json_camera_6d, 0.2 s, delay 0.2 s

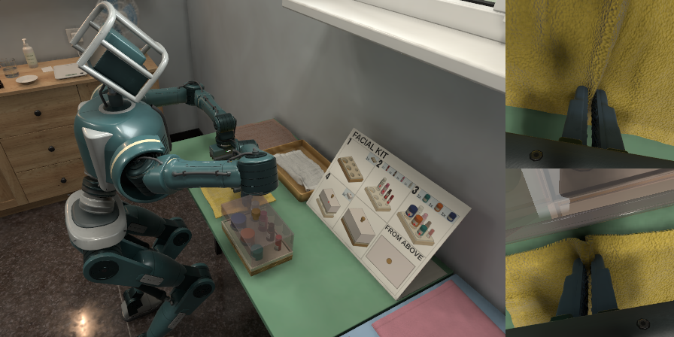R -20 112 1218, -1 81 58, -89 26 -37, 6. L -97 11 1356, 0 81 59, -89 27 -36, 6. Base. Camera 823, 1 -81 -59
{"right": {"position": [-0.020, 0.112, 1.218], "rotation": [0.454, 0.525, -0.720, -0.891, 0.258, -0.374], "gripper": 0.006}, "left": {"position": [-0.097, 0.011, 1.356], "rotation": [0.450, 0.528, -0.720, -0.893, 0.266, -0.363], "gripper": 0.006}, "base": [0.000, 0.000, 0.000]}

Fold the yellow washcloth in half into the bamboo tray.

{"right": {"position": [-0.021, 0.098, 1.206], "rotation": [0.454, 0.532, -0.715, -0.891, 0.258, -0.374], "gripper": 0.007}, "left": {"position": [-0.098, -0.003, 1.346], "rotation": [0.451, 0.537, -0.713, -0.893, 0.255, -0.372], "gripper": 0.007}, "base": [0.000, 0.000, 0.000]}
